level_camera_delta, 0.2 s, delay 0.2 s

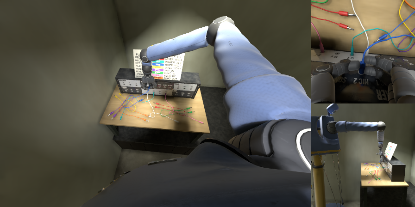R -59 723 729, 1 99 16, -100 0 5, 7, tips 0 -18 157, 15 10 159, -15 13 159. Head -19 53. Camera 857, 1 80 60, 100 -1 0

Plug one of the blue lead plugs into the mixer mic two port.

R499490495500500500533t500486502i500519500m500520500 E501500
